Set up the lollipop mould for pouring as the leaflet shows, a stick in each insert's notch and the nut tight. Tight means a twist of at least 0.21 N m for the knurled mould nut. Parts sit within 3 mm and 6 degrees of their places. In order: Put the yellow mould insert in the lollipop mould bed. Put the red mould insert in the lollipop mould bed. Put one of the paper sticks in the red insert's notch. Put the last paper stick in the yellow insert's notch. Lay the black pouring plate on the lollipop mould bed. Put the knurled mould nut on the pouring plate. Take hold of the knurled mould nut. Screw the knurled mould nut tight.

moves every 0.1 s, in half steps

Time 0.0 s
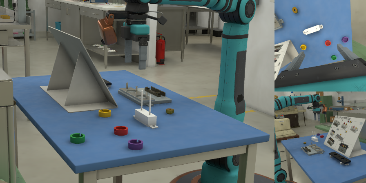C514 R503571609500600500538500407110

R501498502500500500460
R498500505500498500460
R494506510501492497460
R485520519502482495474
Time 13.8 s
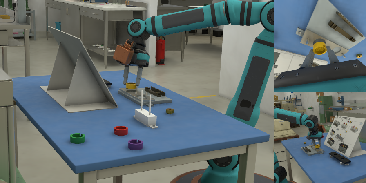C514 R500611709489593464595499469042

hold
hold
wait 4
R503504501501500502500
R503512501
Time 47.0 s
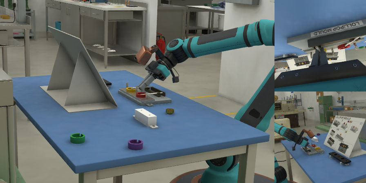C514 R508616714432564464546499411004

hold
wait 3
R501500502500500500540
R501500502500500500540
R500500500500500500540
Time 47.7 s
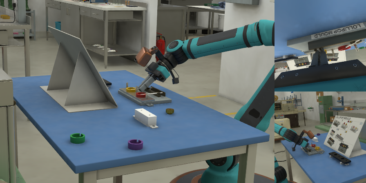C514 R508617714432564465546500411004

R500500500500500500540
R500500500500500500540
R501498502498500501540
R501498502498500501540
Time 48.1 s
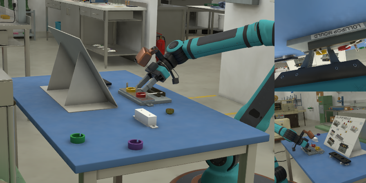C514 R508617714432564464546499411054

R501498502500500500524
hold
hold
R501492502
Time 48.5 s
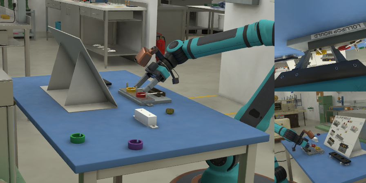C514 R508617714432564465546500411068

R504480503
R504462509500502500500
R503442514501506497500
R495436525504516494500
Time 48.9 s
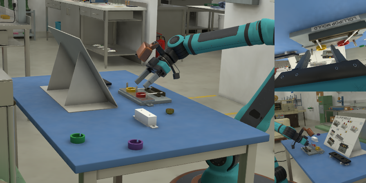C514 R509610716432565466544499410068

R478446538504526487500
R459466552507540479500
R441484565508552471500
R427492574508562467500
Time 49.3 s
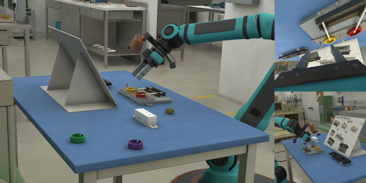C514 R502605724436575484522498402068

R421496579505568464500
R418498581501572462500
R414498583497576459500
R412498584495578458500
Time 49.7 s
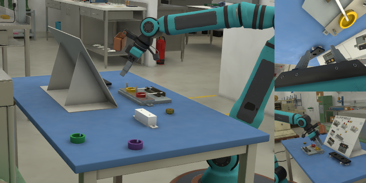C514 R488605738453588507480498402068

R412498584490580458500
R416498582484580459500
R417498579479580462500
R417498575475578463500
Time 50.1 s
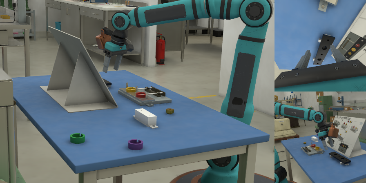C514 R474604751480597513438498421068

R420500569473574469500
R428508558473566473500
R444520546478552482500
R461532530483536488500
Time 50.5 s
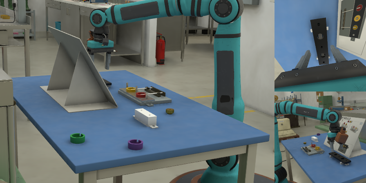C514 R462607760498600503414499449068

R479536517490520494500
R492532506
R498520501497504499500
hold
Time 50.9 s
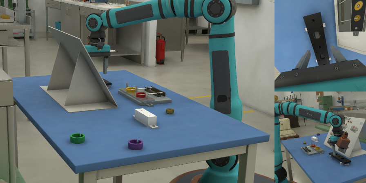C514 R460612762500600499411500455068

R502502499
hold
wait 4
R503496496
hold
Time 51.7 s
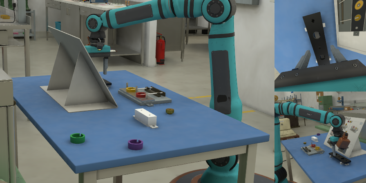C514 R460612762500600499411500455068

hold
hold
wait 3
R504504498503500501500
R506514499
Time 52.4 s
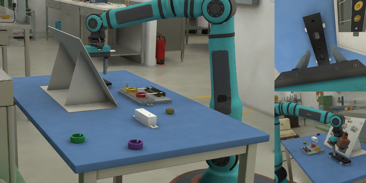C514 R460612762500600499411500455068

R506526499
R504532500502500499500
R504532498
R504526498
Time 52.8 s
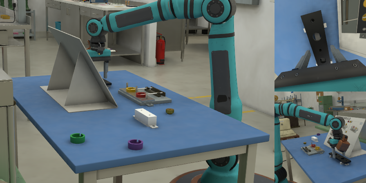C514 R460617762500600500411500455068

R504514498
hold
R502500499
hold
hold
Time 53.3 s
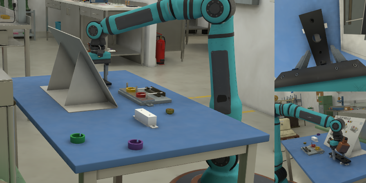C514 R460620762500600500411501455068

hold
R502496499500500500475
hold
hold
hold
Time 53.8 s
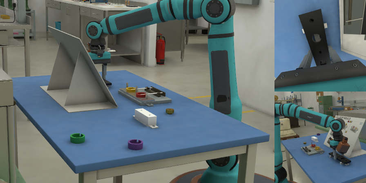C514 R460620762501600500411501455052

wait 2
R502484499
R504468498
R510446488
R521434474
